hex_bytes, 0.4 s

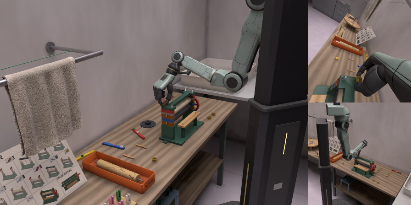R 36 630 1492, 1 100 0, -83 0 -55, 7, tips 19 37 148, 24 74 150, 8 53 84, -13 49 74. Base. Camera 866, -1 39 92, 100 3 0

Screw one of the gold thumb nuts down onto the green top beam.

7FA8037FB7EE7F4EC6FFF80B7DF8127F48218128008017CD80080F7CF7FD800803
